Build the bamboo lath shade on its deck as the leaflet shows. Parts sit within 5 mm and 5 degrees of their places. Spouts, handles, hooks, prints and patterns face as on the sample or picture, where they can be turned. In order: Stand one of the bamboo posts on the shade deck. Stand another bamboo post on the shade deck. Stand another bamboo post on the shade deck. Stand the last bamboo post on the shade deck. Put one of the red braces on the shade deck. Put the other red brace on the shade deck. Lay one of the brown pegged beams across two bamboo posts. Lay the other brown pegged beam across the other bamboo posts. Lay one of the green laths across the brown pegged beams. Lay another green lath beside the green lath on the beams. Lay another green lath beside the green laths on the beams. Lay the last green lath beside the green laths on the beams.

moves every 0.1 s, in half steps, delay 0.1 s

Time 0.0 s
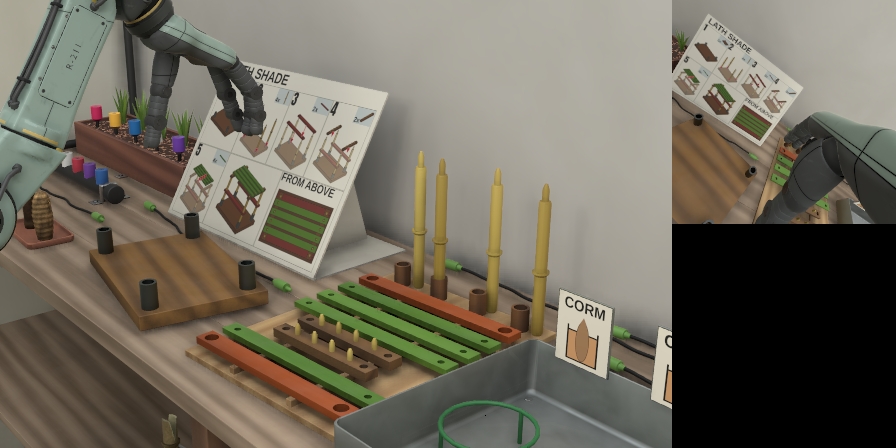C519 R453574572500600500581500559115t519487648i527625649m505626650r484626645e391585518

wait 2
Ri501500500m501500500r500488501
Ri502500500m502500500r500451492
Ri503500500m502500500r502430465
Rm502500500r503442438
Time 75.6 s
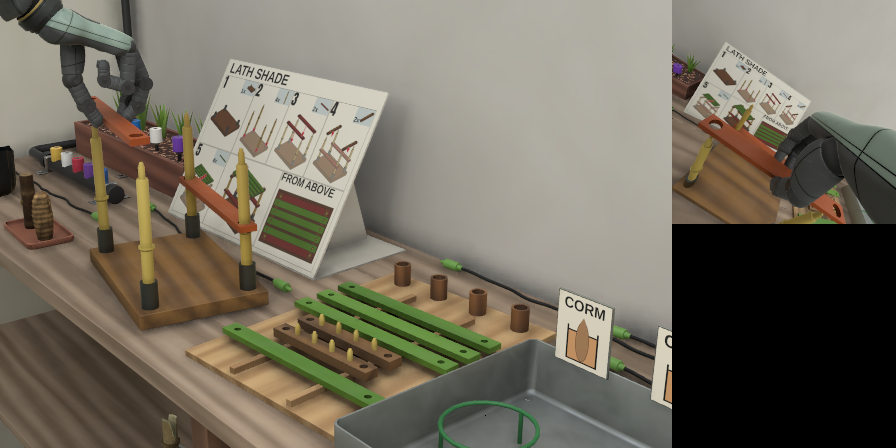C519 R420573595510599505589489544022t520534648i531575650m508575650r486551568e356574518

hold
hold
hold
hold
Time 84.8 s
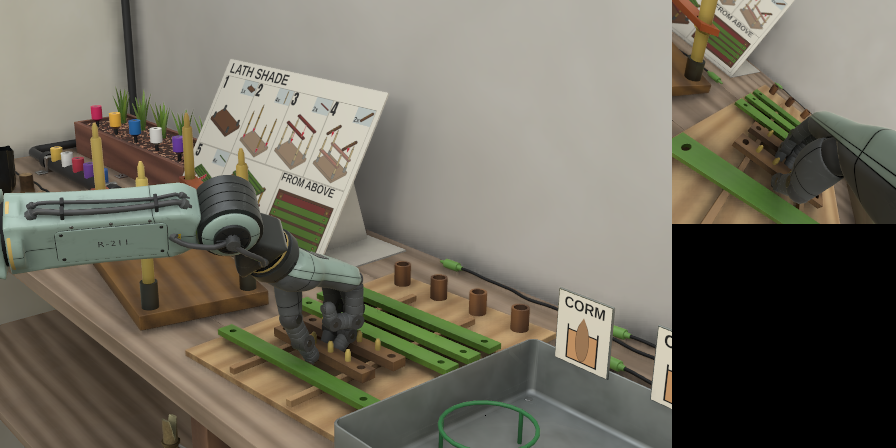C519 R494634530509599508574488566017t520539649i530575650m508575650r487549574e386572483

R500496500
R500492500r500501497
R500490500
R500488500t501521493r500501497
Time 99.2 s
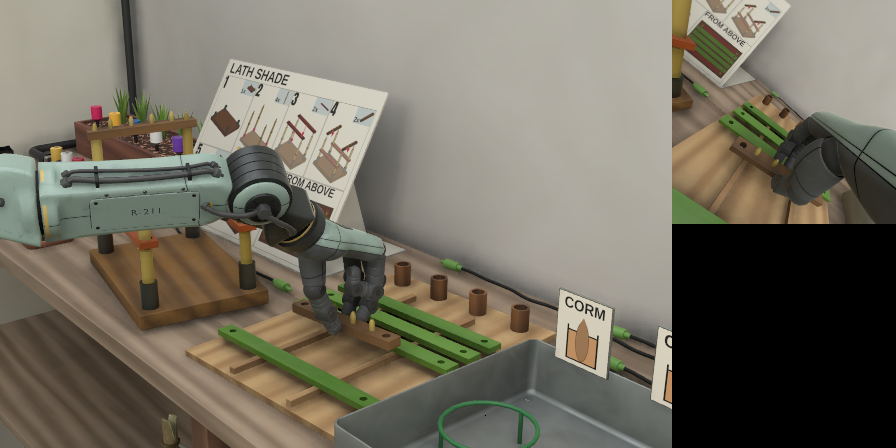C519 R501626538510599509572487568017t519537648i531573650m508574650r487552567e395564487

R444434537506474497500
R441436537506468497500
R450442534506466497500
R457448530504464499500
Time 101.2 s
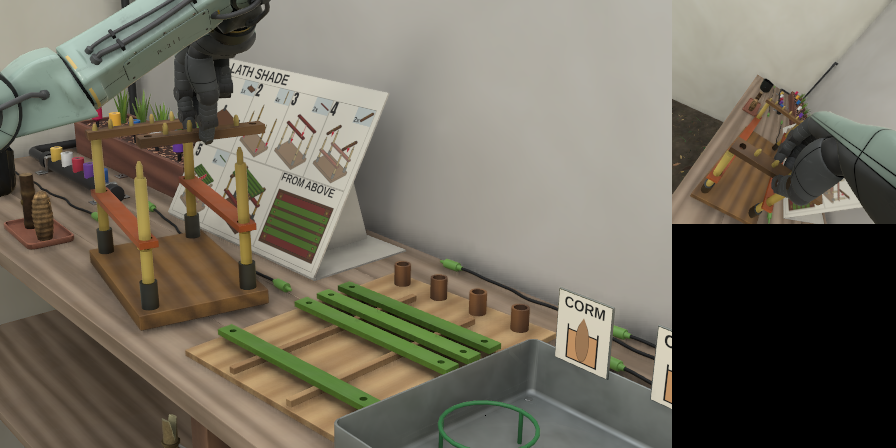C519 R452572574495599510460489591017t518537648i530572650m508574650r487552567e401551506

R488498508
R499500501
hold
hold
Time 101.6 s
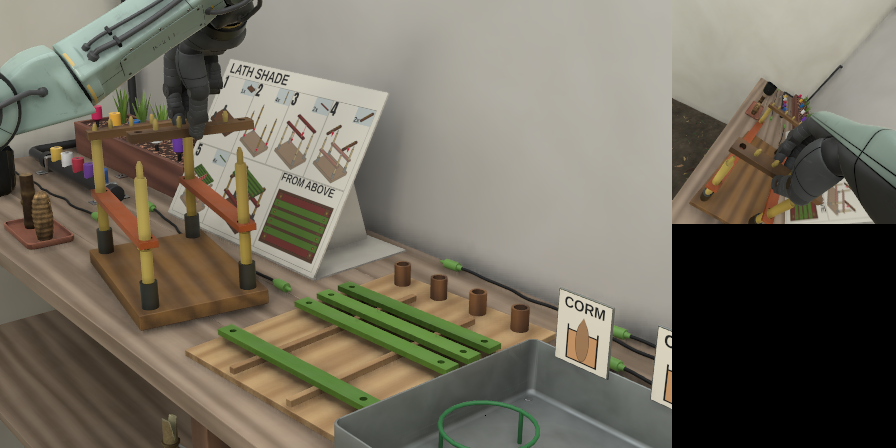C519 R450572575495599510459489590017t518537648i530572650m508574650r487552567e400551507

R499510499502502496500
R497522500502504493500
R497526500503504494500
R499522499502502496500
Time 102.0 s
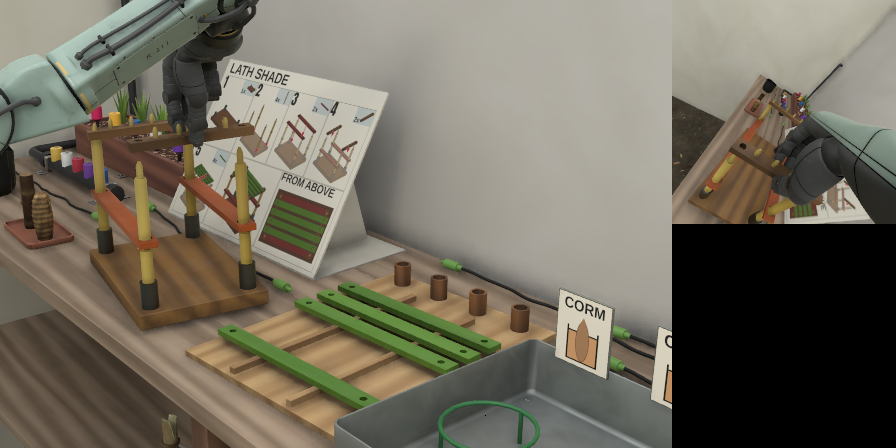C519 R450575575498599511460489591017t518537648i530572650m508574650r487552567e398554506

R499518499500502497500
R497516500
R497512500
R499506499
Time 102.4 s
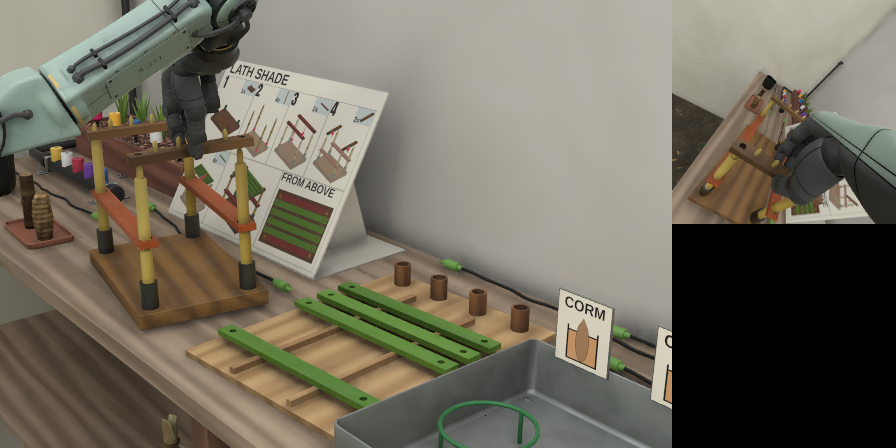C519 R450579575500599512461489591017t518537648i530572650m508574650r487552567e396557505

R499506499500500503500
R500510500498500504500
R501512501497500506500
R501512501497500506500
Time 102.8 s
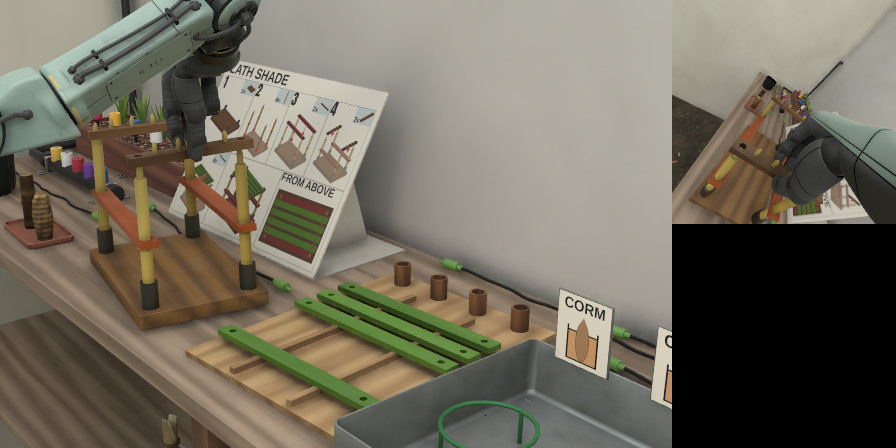C519 R450580575497599511461489591017t518537648i530572650m508574649r487552567e397556506

hold
R500510500
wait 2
R499508499499500499500
Rt504520494i499490497
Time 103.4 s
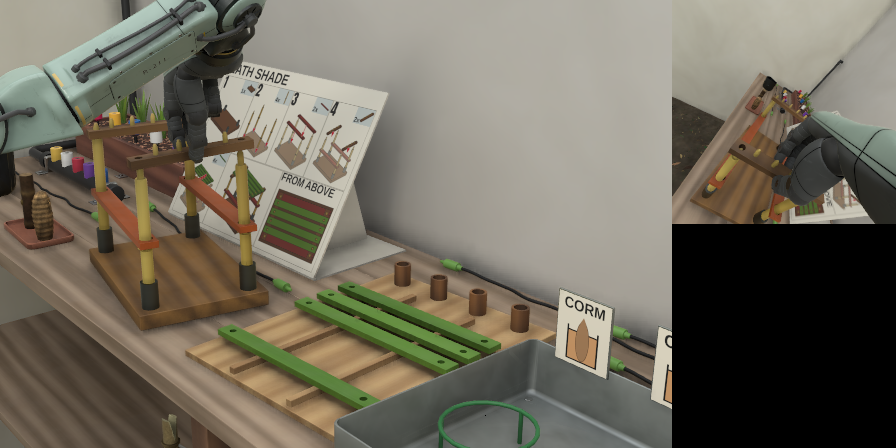C519 R450580575497599511461489591017t518537648i530572650m508574649r487552567e397556506

R497506500500498497500
R497500500502498496500
R499496499502500496500
R499496499502500496500
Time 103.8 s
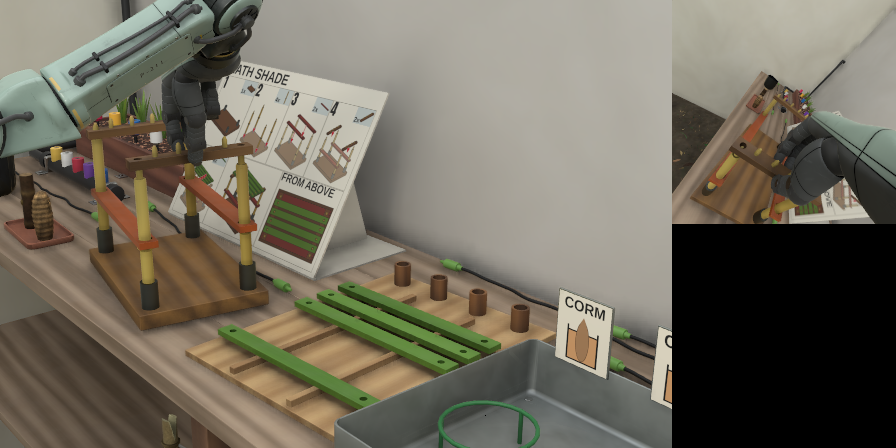C519 R449581575499599511460490591017t519537648i531572650m508574650r487552567e396557505

R497498500502500496500
R497498500502500496500
R499498499502500496500
R499498499502500496500
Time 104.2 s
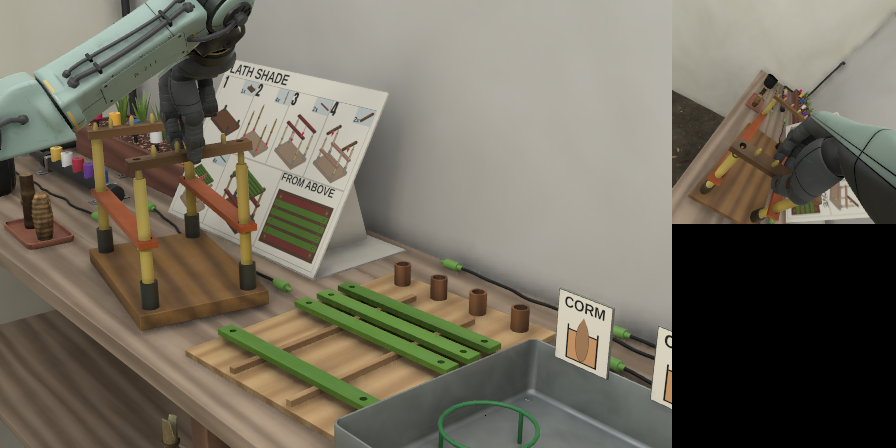C519 R449580575502599512460490591017t519537648i531572650m508574650r487552567e394558505

hold
hold
R500502500
R500502500499500501500
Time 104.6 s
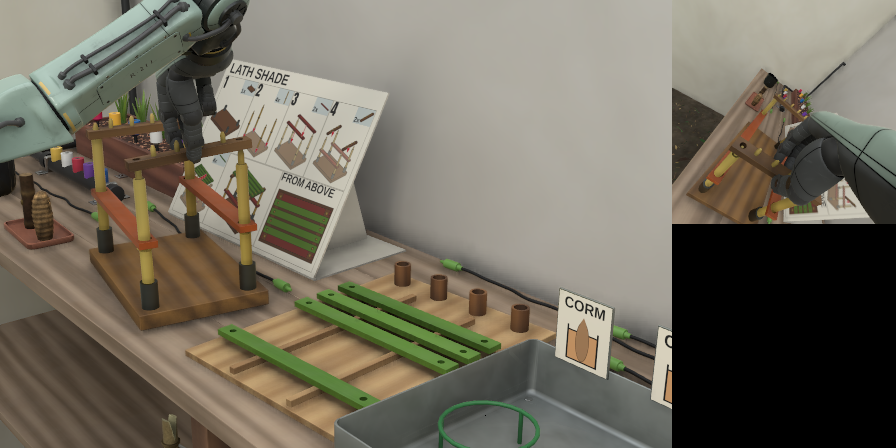C519 R449580575504599512460490591017t519537648i531572650m508574650r487552567e394559505

R500502500497500503500
R501502501498500504500
R500502500498500504500
R500502500
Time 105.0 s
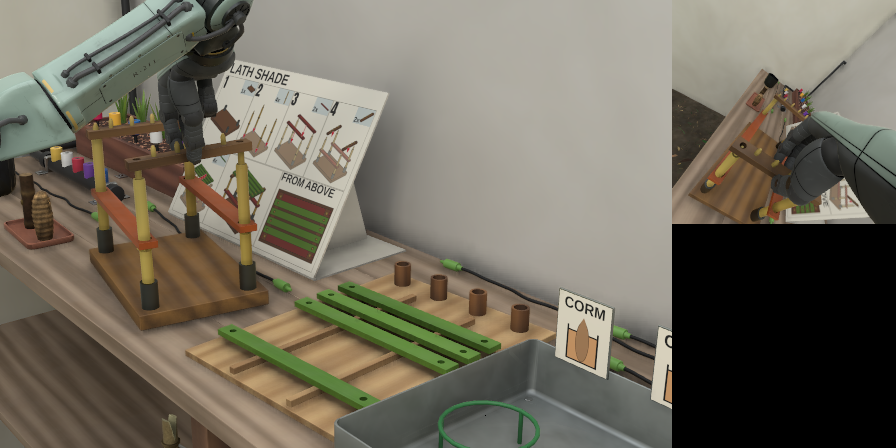C519 R449580575501599511460490591017t519537648i531572650m508574650r487552567e395558505

R500502500499500501500
R501502501498500504500
R501502501498500504500
hold
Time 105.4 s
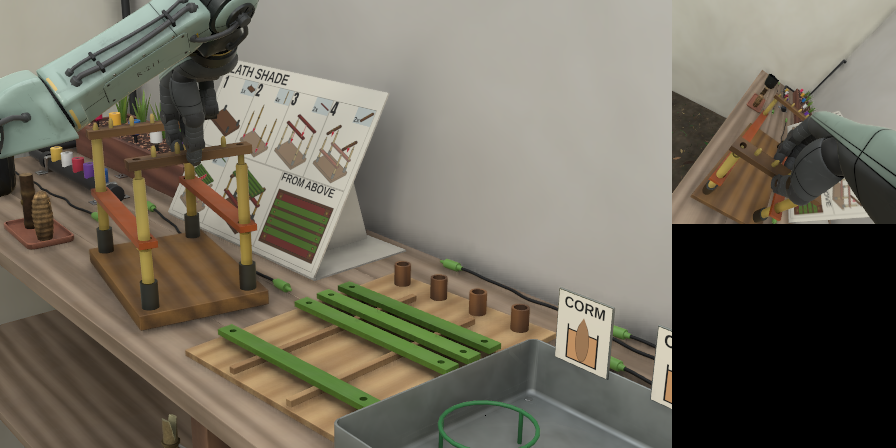C519 R449581575499599510460490591017t519537648i531572650m508574650r487552567e396557506

R500502500499500501500
R500502500498500504500
R501502501498500504500
R501502501497500503500
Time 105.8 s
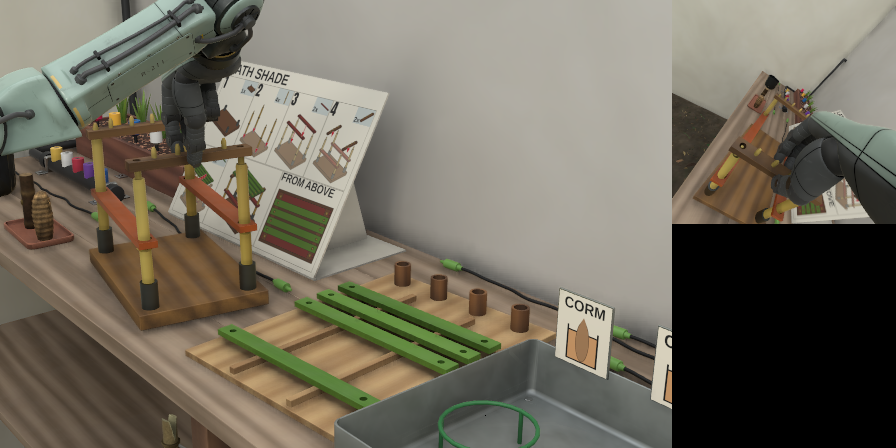C519 R449581575496600509460490591017t519537648i531572650m508574650r487552567e397555506

R500500500499500501500
hold
hold
R503510500
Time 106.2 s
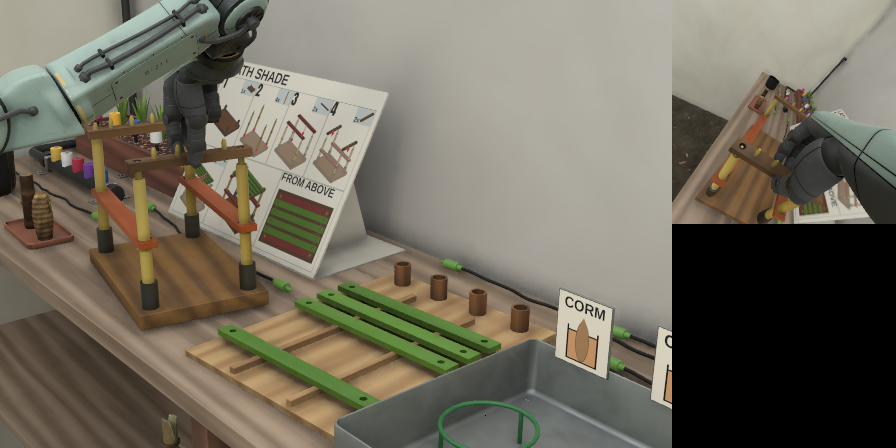C519 R449582575495600508460491591017t519537648i531572650m508574650r487552567e397555506

R504522502499500501500
R504528502
R504526502499500501500
R504524502496500507500
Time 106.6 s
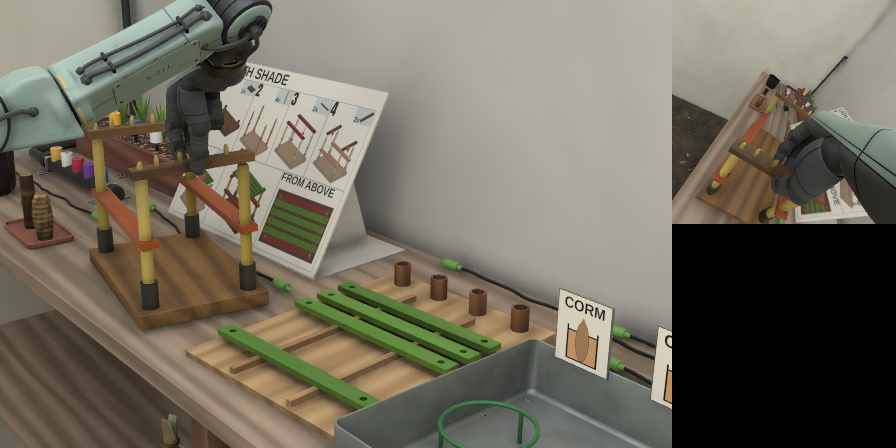C519 R450585575495600508460491591017t519537648i531572650m508574649r487552567e397555507

R506520503493500510500
R503512503497500503500
R497504500503500494500
R496504498504500493500
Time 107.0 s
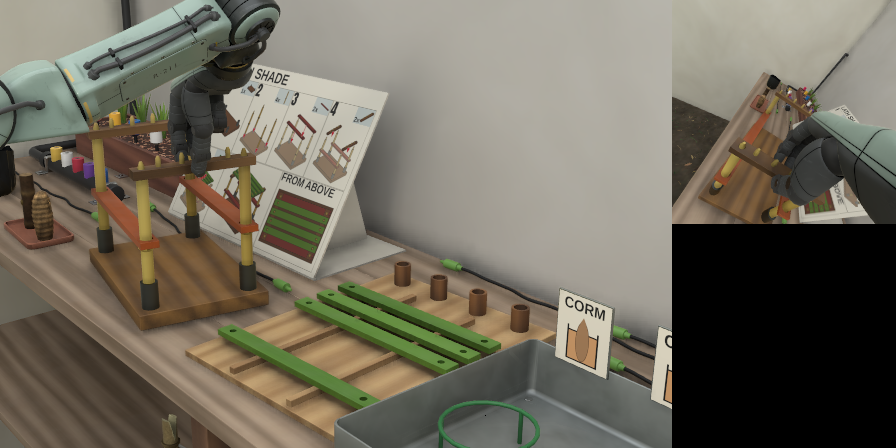C519 R451585575492600506460492591017t519537648i531572650m508574649r487552567e399552508

hold
hold
hold
R501504501t502515495i499493497m500493497
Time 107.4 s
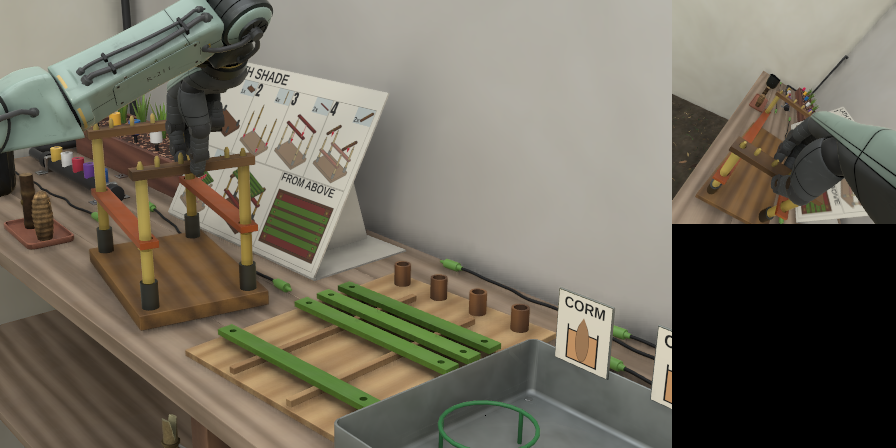C519 R450585575495600507460491591017t519537648i531572650m508574649r487552567e397555507

R501502501t501505499i499498499m500498499
Rt500499500i500501500m500501500
R500500500
Rt500499500m500501500
Ri500501500m500501500
Rt500497500i500503500m500503500
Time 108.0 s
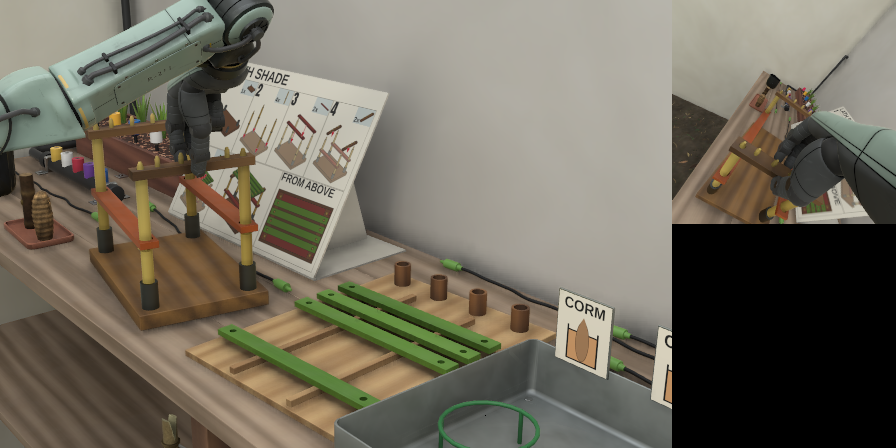C519 R450585575494600507460491591021t519535649i531574650m508576650r487552567e398554507

Rt500495500i500507500m500505500r500498503
Rr500497507
Rt501501500i500501500m500501500r500497508
R500484500t501500500i500502500m500502500r500499507
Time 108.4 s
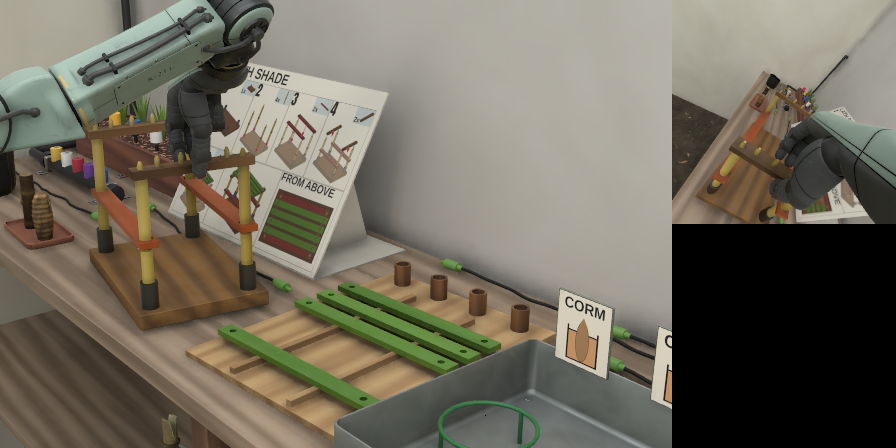C519 R450585575494600507460491591030t519531649i531581650m508580650r487549574e398554507

R500460500r500500505
R504450493500502500500
R509460480500504500500t500499500r500500502
R522480460504512502500
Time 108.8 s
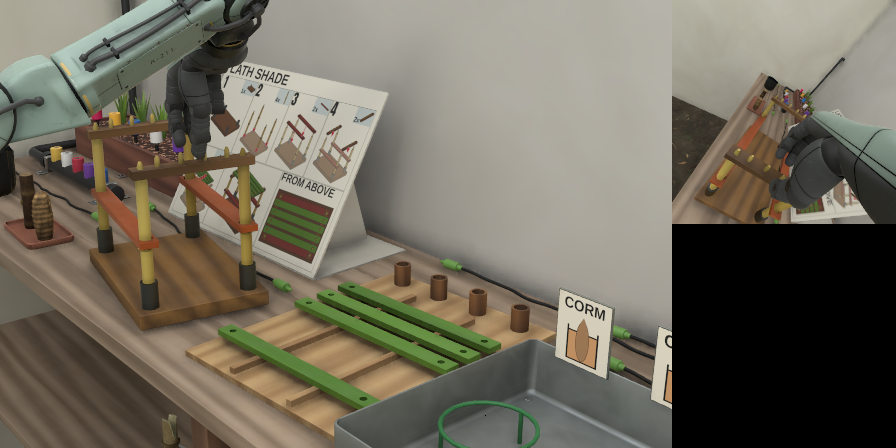C519 R451576573495600507462491592032t520531648i531582650m508582650r487549579e399553506

R538500433506520503500
R547522422506526503500
R546538426507532502500
R537548440507536502500
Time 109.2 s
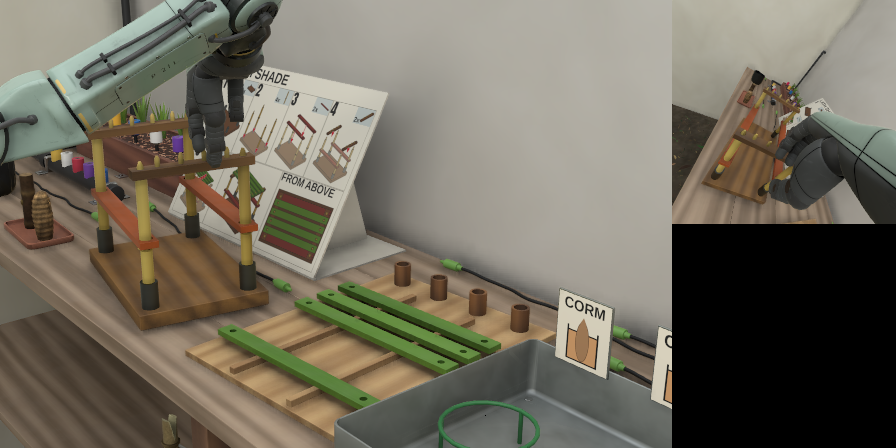C519 R461580558495599513480486597032t520531648i531582650m508582650r487549579e399558495

R529548453506536500500
R526548461504536499500
R525546465503538497500
R522544468503538497500
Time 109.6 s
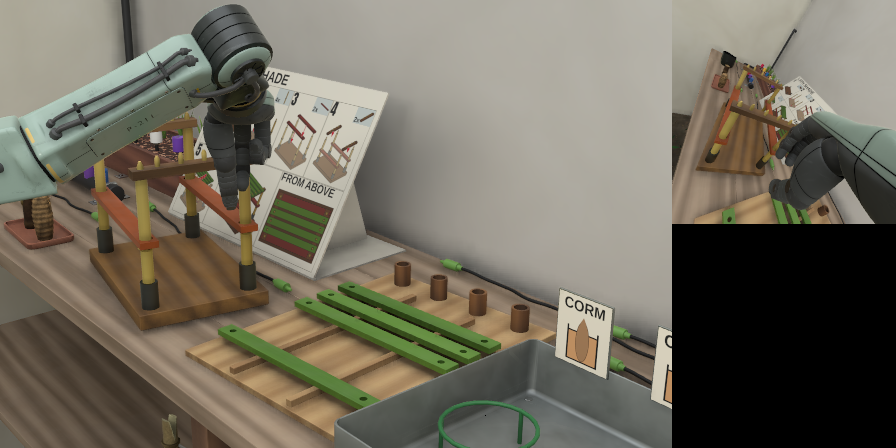C519 R467589550499598518505482598032t520531648i531582650m508582650r487549579e394565489

R521544469501536499500
R519544471499536499500
R519546474499538499500
R521548472499538499500
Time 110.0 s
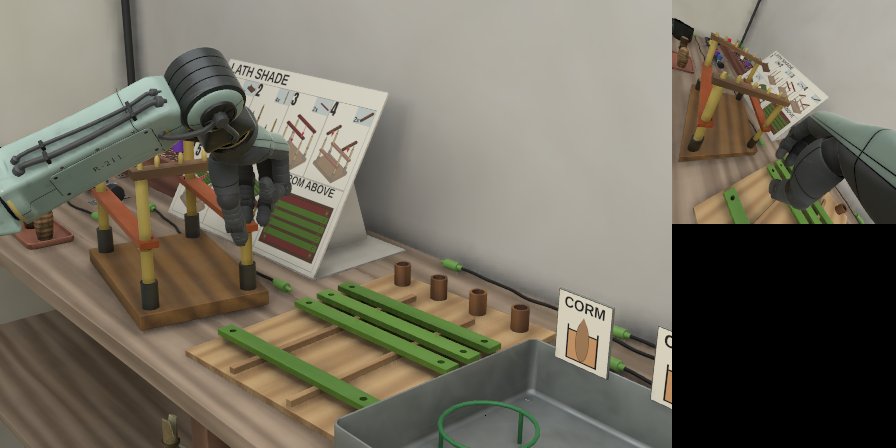C519 R472600543505598518536482592032t520531648i531582650m508582650r487549579e383574483

R522550468496536498500
R528556463496536498500
R531562457496538501500
R534566449496536501500
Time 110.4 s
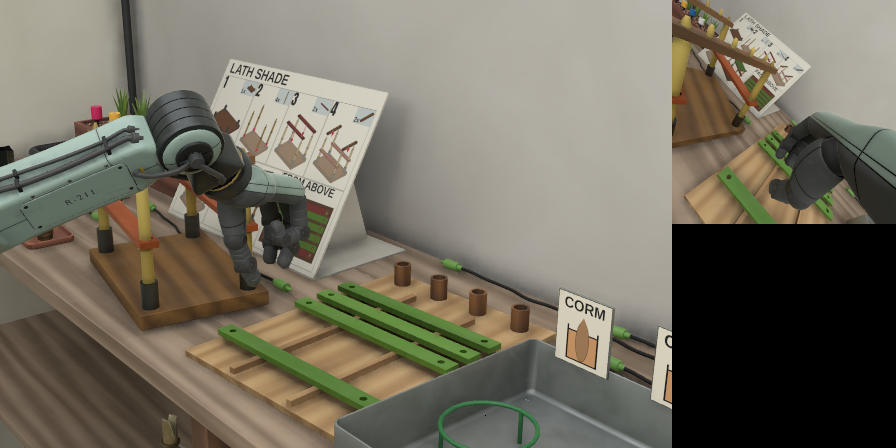C519 R478612534509599513560484578032t520531648i531582650m508582650r487549579e377578481

R537568443496530501500
R531564448494522503500
R522550465496514501500
R512532483497508500500
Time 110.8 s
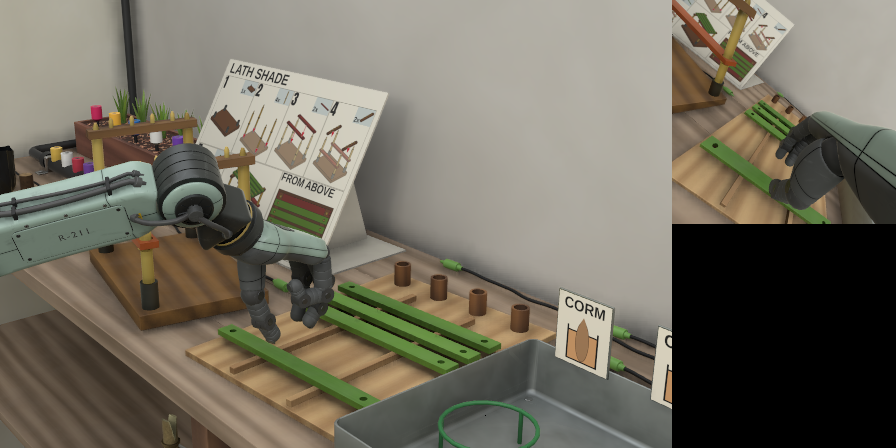C519 R484625524508599509573488568032t520531648i531582650m508582650r487549579e376578479

R503512494
R500502500
hold
hold
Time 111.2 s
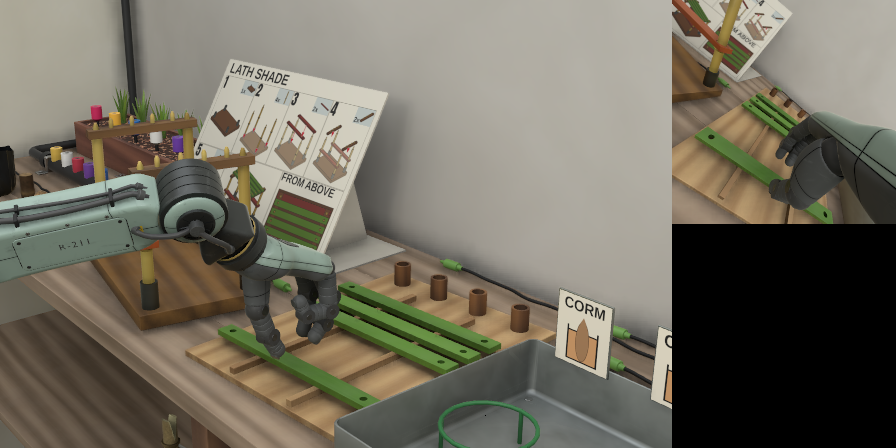C519 R485627523509599508574488566032t520531648i531582650m508582650r487549579e377578479

R500506500
R501516501
R501522501
R500522500
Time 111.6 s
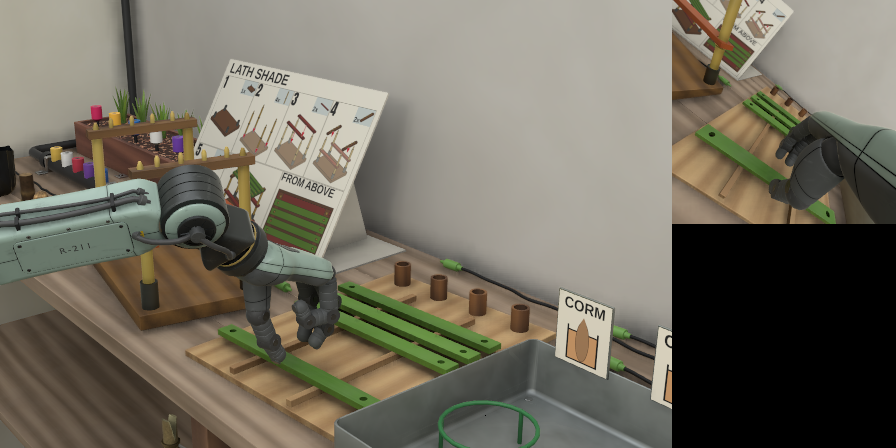C519 R486630523509599508574488566032t520531648i531582650m508582650r487549579e377578479

R500522500
R500522500
R500516500
hold
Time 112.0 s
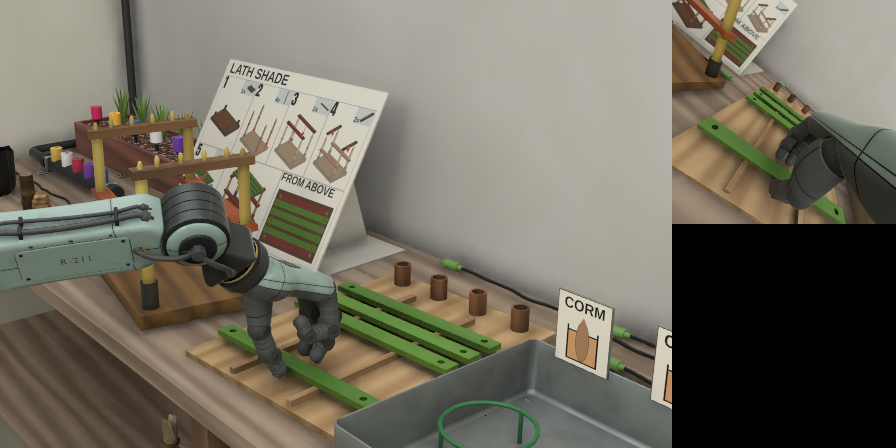C519 R486635523509599508574488566032t520531648i531582650m508582650r487549579e377578479

hold
hold
Rt500503500i500496500m500496500
Rt500504500i500495500m500495500
Rt500504500i500495500m500495500
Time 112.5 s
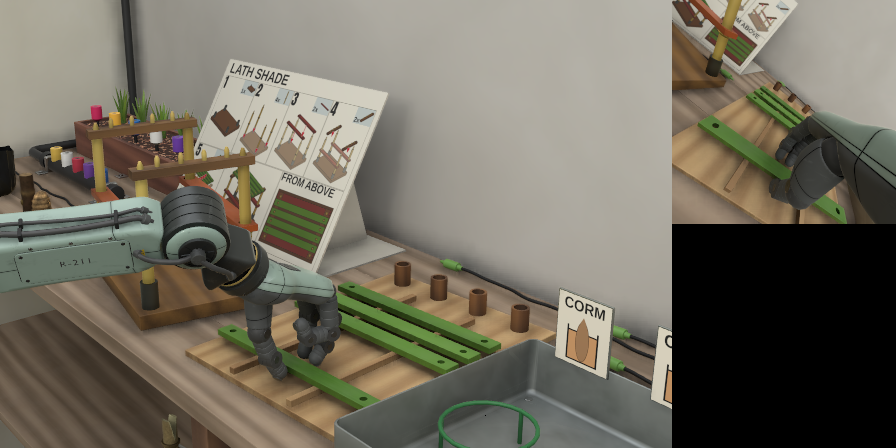C519 R486635523509599508574488566027t520533648i531579650m508579650r487549579e377578479

Rt500504500i500495500m500495500
Rt500503500i500495500m500495500
Rt500499500i499494500m500499500
Rt500505499i499498499m500499499
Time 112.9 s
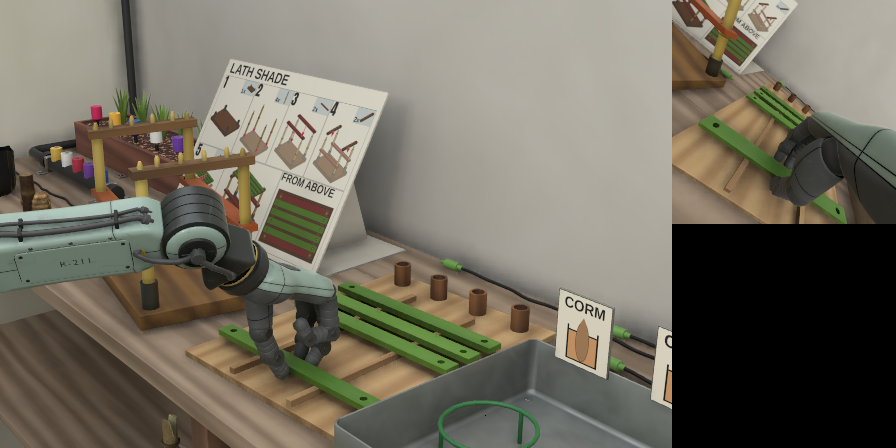C519 R486635523509599508574488566022t520534649i531574650m508575650r487549579e377578479

Rt501512497i499496498m500496498r500500497
Rt502519495i499494498m499493497
Ri499493498m499492497r500500496
Rt502517495i499491497m499491497r500500497
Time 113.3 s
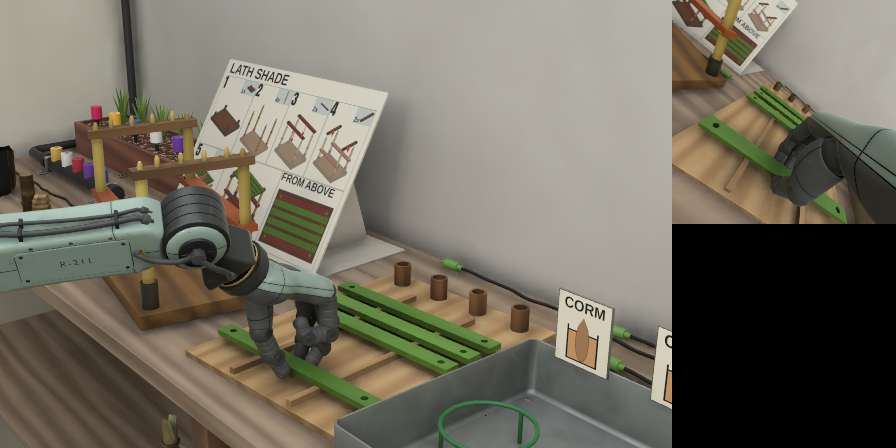C519 R486635523509599508574488566019t520537648i531575650m508575650r487549576e377578479

Rr500500497
Rr500500497
Rm500492497r500501497
hold
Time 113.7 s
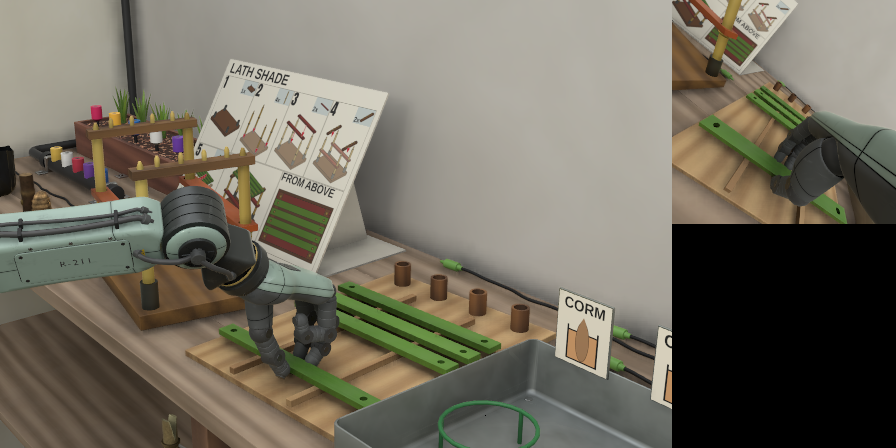C519 R486635523509599508574488566019t520536648i531574650m508574650r487549572e377578479

R500498500r500501497
R500494500
R500490500r500501497
R500490500
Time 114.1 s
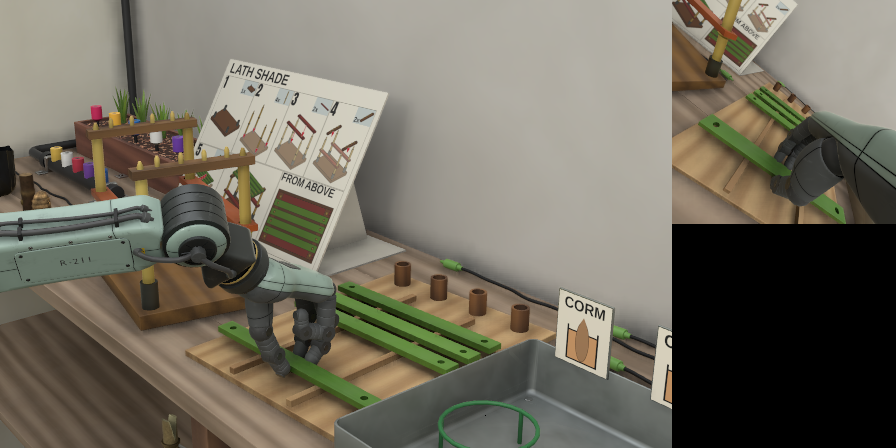C519 R486634523509599508574488566019t520536648i531574650m508574650r487550569e377578479

R499482501
R499466501500500497500
R498442504502500496500
R497418506504502496500
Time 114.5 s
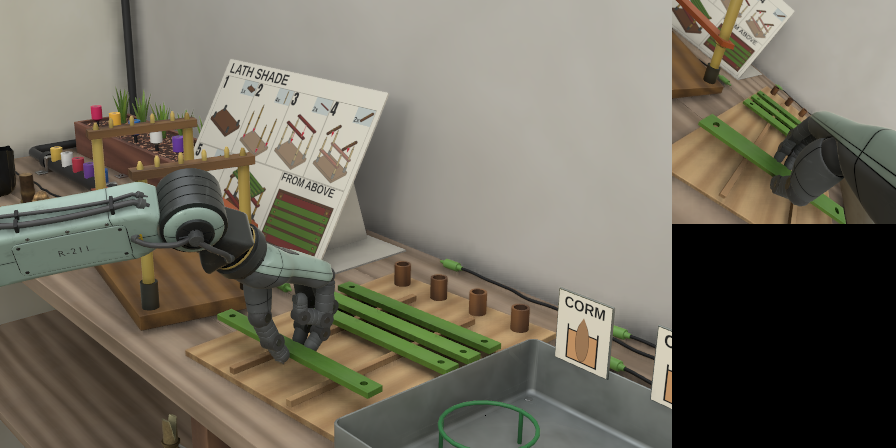C519 R485626523511599509574486566019t520536648i531574650m508574650r487551568e376578479

R496402510507504493500
R494398514512504489500
R490396518513504485500
R485396522515504483500
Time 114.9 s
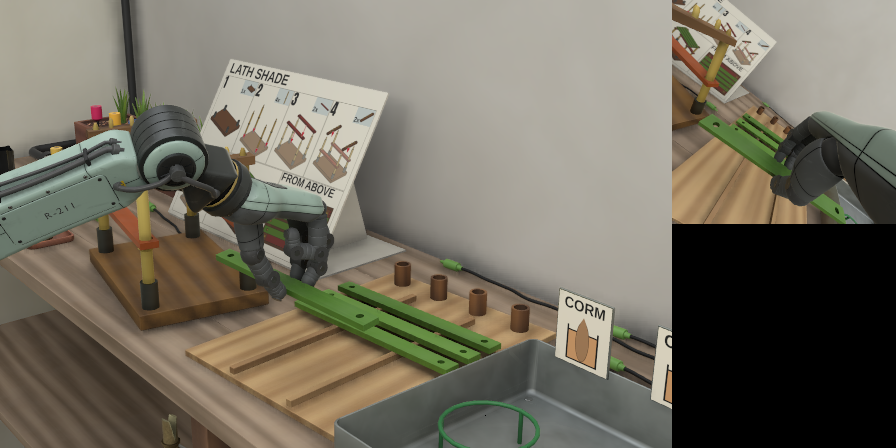C519 R484604526520597516574475562019t520536648i531574650m508574650r487551568e373580479

R482398528517506481500
R479404533519506479500
R475410543516508479500
R469418557515508481500
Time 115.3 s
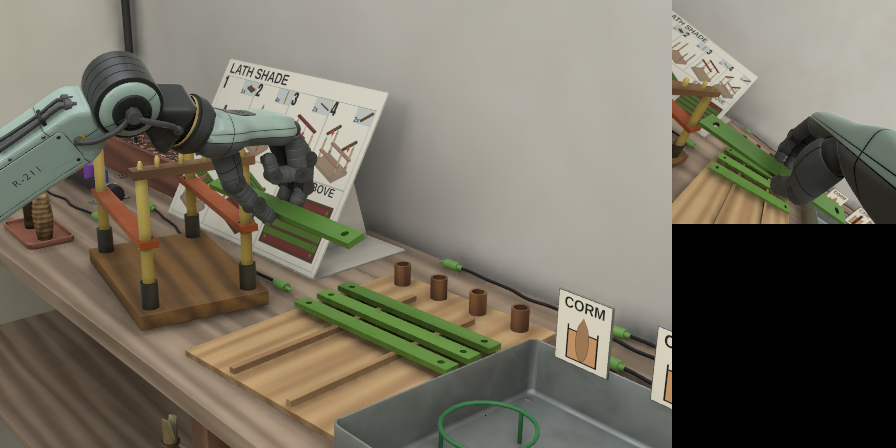C519 R480582534535590526572456554019t520536648i531574650m508574650r487551568e367582480

R464432570512508483500
R458444581507508490500
R457460591503510497500
R457474597498510504500
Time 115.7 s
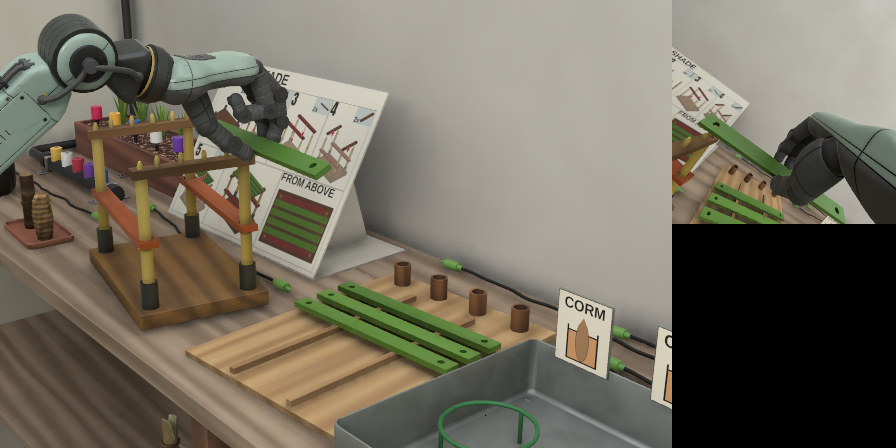C519 R472569552544585528572448546019t520536648i531574650m508574650r487551568e363583486

R456484599493508513500
R459492602490506521500
R462496602487506527500
R462500602484506529500
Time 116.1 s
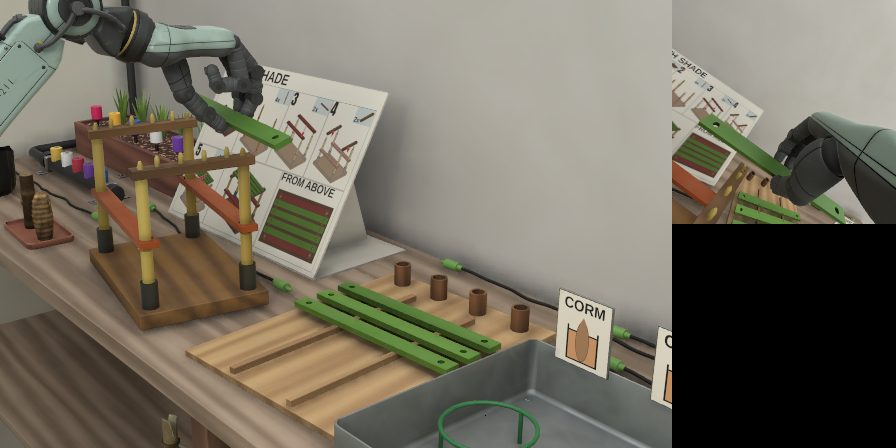C519 R463567571535591521580459545019t520536648i531574650m508574650r487551568e366580497

R462502602485506528500
R462502602487504524500
R462504599490502521500
R464508595493502515500
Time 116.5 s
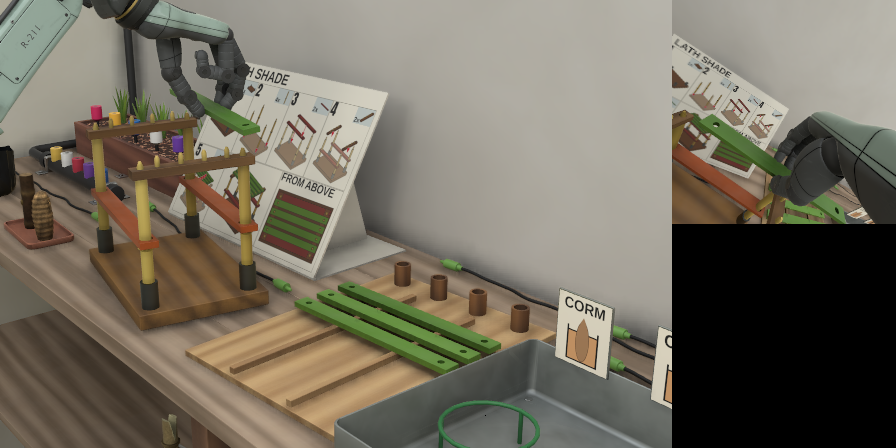C519 R454568593517598509587481544019t520536648i531574650m508574650r487551568e372569516

R471512577496502510500
R479516556497502506500
R488512531500500503500
R497506511
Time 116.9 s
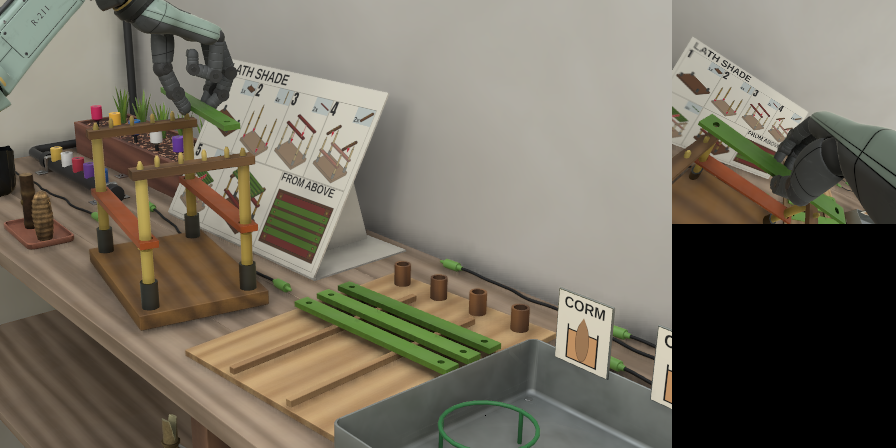C519 R448571609510599505589489544019t520536648i531574650m508574650r487551568e372560528

hold
R500500497
hold
R500508500499502501500
